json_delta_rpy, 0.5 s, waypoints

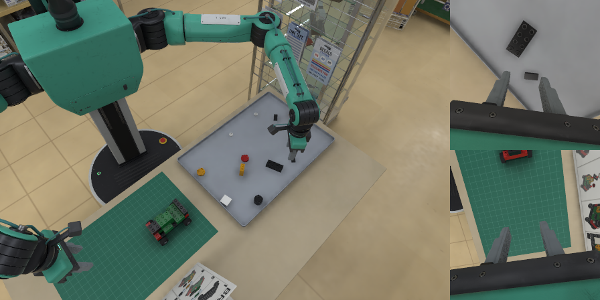R 644 -260 215, -3 26 -97, 99 14 1, 46. L 647 464 93, 0 -1 -100, -81 59 0, 46. Base. Camera 977 -63 963, -45 32 -84, 56 83 1

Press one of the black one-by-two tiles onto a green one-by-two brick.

{"right": {"position": {"x": -0.1, "y": 0.2, "z": -0.5}}, "left": {"position": {"x": 4.3, "y": 39.7, "z": -26.6}, "rotation": {"roll": 0.0, "pitch": -0.2, "yaw": 3.3}}}
